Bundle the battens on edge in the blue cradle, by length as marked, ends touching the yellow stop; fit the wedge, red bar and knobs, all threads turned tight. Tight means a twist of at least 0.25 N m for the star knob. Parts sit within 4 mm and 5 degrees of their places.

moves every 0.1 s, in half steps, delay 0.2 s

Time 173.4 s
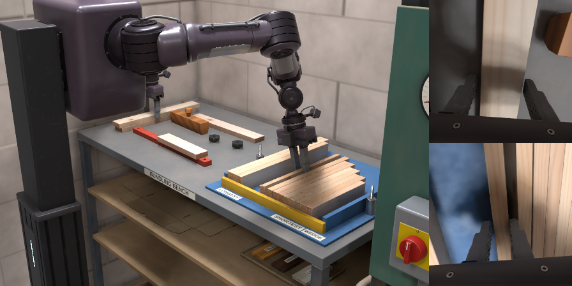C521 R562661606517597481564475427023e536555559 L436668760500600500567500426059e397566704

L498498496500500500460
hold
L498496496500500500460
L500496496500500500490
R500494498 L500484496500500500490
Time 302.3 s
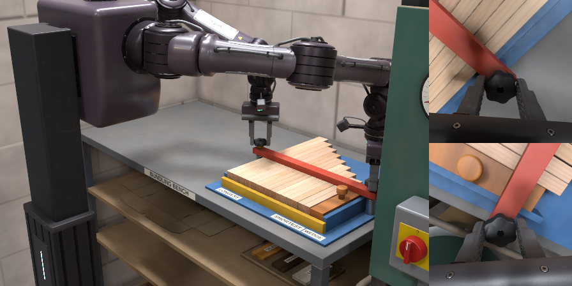C521 R601652563500600500528500596040e547562515 L534652638500600500401500516039e466547649

hold
R496498498500496500500 L496498502500496500500
R496498498500462500500 L494498501500460500500
R496498498500416500500 L494498499500416500500
R496496500500394500500 L494498499500396500500
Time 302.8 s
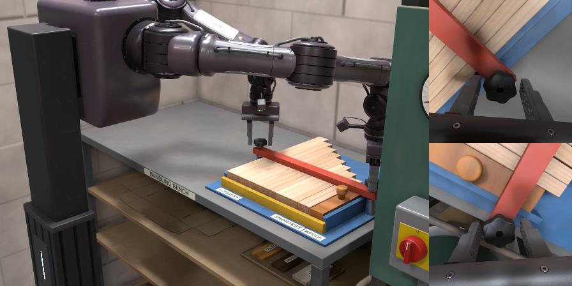C521 R601652563500600501516500599050e547562516 L534652638500600500400500503050e466548650

R496496500500392500500 L494498499500394500500
R496498500500414500500e502488514 L496498502500416500500
R496498500500444498500 L496498500500446500500
R496496500500460498500 L496498500500460500500
R496498500500464500500 L496498500500464500500
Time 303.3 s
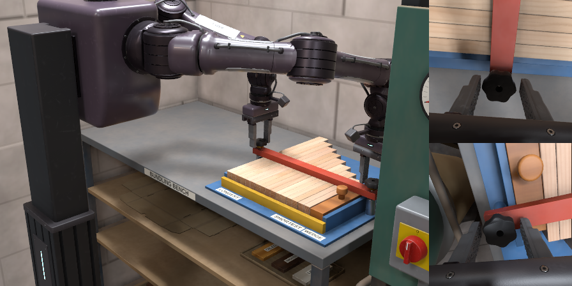C521 R601652563500600500437500578050e548559516 L534652638500600500430500428050e466554653

R496498500500464500500 L494500499500464500500
R496498500500462500500 L496500502500462500500
R496498500500438500500 L496498502500440500500
R498496500500408500500 L496498500500410500500
R496496500500394500500e504484519 L494498499500394500500e502518496
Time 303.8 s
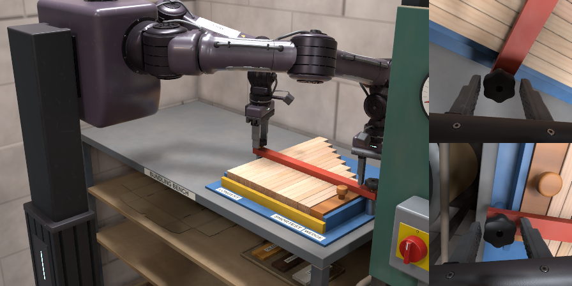C521 R601652563499600500410499544050e548558516 L534652638500600500467500406050e465557653

R496498500500390498500 L496498500500392500500e505502491
R496498502500388498500 L496498500500392500500
R496498500500392500500 L496498500500392500500e505506492
R496496500500416500500 L494500499500416500500
R498496500500444500500 L496498500500446500500e507496491
